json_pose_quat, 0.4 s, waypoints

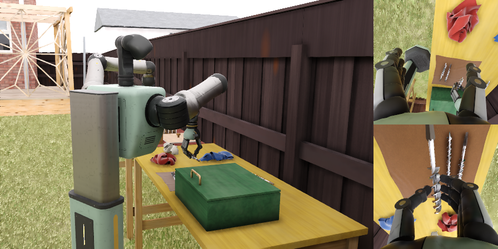R 550 33 136, 1 -1 -100, -83 56 -1, 16, tips 0 -18 145, 23 16 146, 0 16 147, -23 16 146. L 536 344 293, -1 0 -100, 87 -50 -1, 126, tips 0 76 145, 23 -74 147, 0 -74 147, -23 -74 147. Base. Camera -923 -1073 634, 78 60 -18, 62 -79 1
{"right": {"position": [0.550, 0.033, 0.136], "rotation": [0.001, -0.469, 0.883, -0.004], "gripper": 0.016, "thumb": [0.000, -0.018, 0.145], "index": [0.023, 0.016, 0.146], "middle": [0.000, 0.016, 0.147], "ring": [-0.023, 0.016, 0.146]}, "left": {"position": [0.536, 0.344, 0.293], "rotation": [0.001, -0.865, -0.502, 0.004], "gripper": 0.126, "thumb": [0.000, 0.076, 0.145], "index": [0.023, -0.074, 0.147], "middle": [0.000, -0.074, 0.147], "ring": [-0.023, -0.074, 0.147]}, "base": [0.000, 0.000, 0.000]}

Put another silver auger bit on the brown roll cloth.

{"right": {"position": [0.547, 0.041, 0.070], "rotation": [0.002, -0.469, 0.883, -0.003], "gripper": 0.001, "thumb": [0.000, -0.002, 0.138], "index": [0.023, 0.006, 0.143], "middle": [0.000, 0.006, 0.143], "ring": [-0.023, 0.006, 0.143]}, "base": [0.000, 0.000, 0.001]}
